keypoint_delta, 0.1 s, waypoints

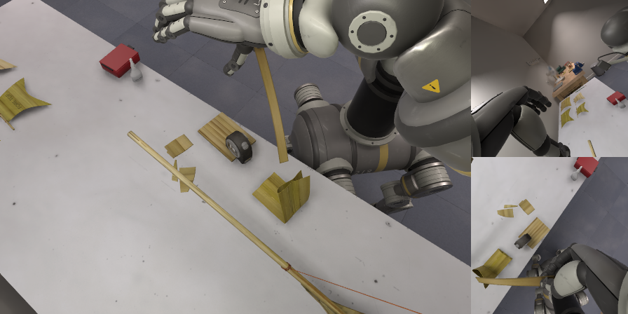R 44 427 487, 60 59 -54, -38 80 46, 0, tips 13 34 104, 18 43 105, 3 42 105, -10 38 102, -23 40 92. L -35 260 292, -41 89 20, 80 45 -39, 66, tips 12 0 104, 18 -79 105, 4 -78 106, -11 -79 102, -23 -80 90. Camera 1466, 1 87 49, 100 -1 0

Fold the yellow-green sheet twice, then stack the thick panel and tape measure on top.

R493526503512474490512477484t504532481i497476485m502487492l500500500 L500500500504503498497499502i500500500m500500500r500500500l500500500
